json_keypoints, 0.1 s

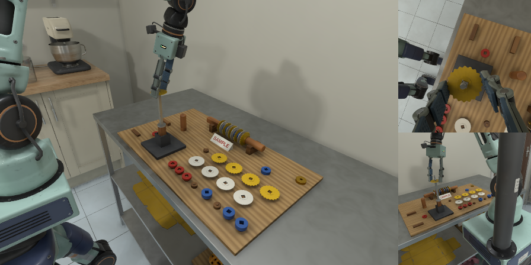R 447 117 251, -18 25 -95, 82 57 0, 55. Base. Camera 92 -548 510, 54 68 -50, 79 -62 1
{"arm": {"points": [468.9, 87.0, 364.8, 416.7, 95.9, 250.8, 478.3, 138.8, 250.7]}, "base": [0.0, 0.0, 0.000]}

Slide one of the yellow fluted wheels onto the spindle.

{"arm": {"points": [468.6, 87.0, 331.9, 419.8, 98.1, 217.7, 475.2, 136.7, 217.8]}, "base": [-0.1, 0.0, 0.000]}
